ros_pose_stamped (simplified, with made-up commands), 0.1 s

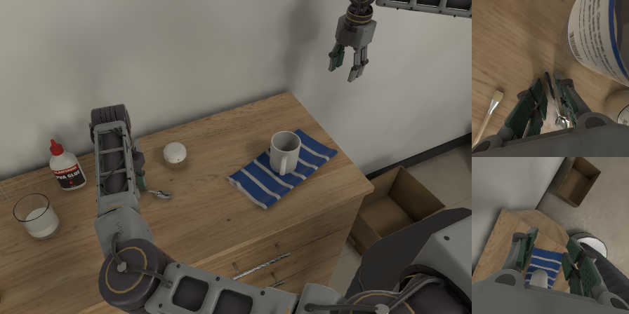R 700 -199 1057, 0 0 -100, -96 -29 0, 55. L 694 446 881, -1 0 -100, 76 -65 -1, 24. Camera 2 458 1707, 61 -27 -75, -42 -91 -1
right_pose: {position: {x: 0.6996, y: -0.1993, z: 1.0574}, orientation: {x: -0.804, y: 0.594, z: 0.001, w: 0.002}}
right_gripper: {position: 0.0550}
left_pose: {position: {x: 0.6941, y: 0.4460, z: 0.8808}, orientation: {x: -0.910, y: -0.415, z: 0.007, w: 0.001}}
left_gripper: {position: 0.0242}

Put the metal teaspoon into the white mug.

right_pose: {position: {x: 0.6990, y: -0.1997, z: 1.0578}, orientation: {x: -0.804, y: 0.594, z: 0.001, w: 0.002}}
left_pose: {position: {x: 0.6939, y: 0.4459, z: 0.8752}, orientation: {x: -0.910, y: -0.415, z: 0.005, w: 0.001}}
